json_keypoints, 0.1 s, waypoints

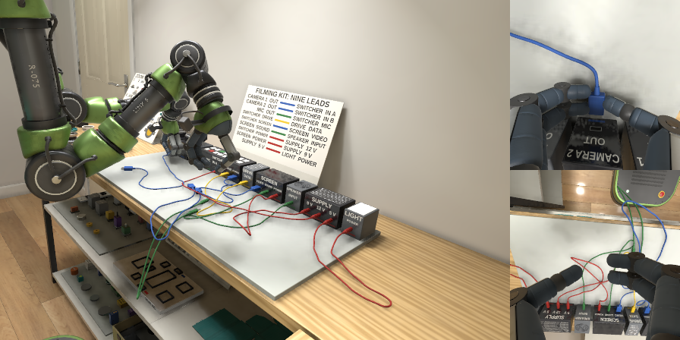R 372 -370 176, 0 0 -100, -17 98 0, 28, tips 0 -23 130, 12 22 131, -12 22 131. L 605 162 29, 1 -10 -99, 8 99 -10, 13, tips 0 17 128, 12 -13 130, -12 -12 130. Base. Camera -102 -966 447, 68 66 -33, 71 -70 7
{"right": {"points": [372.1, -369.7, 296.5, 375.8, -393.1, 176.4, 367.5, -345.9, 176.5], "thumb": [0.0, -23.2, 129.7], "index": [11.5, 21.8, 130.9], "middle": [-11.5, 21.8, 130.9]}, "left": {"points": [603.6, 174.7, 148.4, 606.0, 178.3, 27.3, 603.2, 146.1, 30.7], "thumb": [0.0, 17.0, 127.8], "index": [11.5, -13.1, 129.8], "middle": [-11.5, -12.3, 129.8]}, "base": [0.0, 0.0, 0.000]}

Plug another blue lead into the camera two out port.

{"right": {"points": [371.5, -369.9, 296.3, 375.4, -393.4, 176.2, 366.9, -346.0, 176.3], "thumb": [0.0, -23.3, 129.8], "index": [11.5, 21.9, 130.8], "middle": [-11.5, 21.9, 130.8]}, "left": {"points": [603.8, 174.8, 148.3, 605.7, 172.8, 27.9, 603.9, 151.8, 30.0], "thumb": [0.0, 4.1, 121.0], "index": [11.5, 0.0, 121.1], "middle": [-11.5, -0.8, 123.0]}, "base": [-0.1, 0.0, 0.000]}
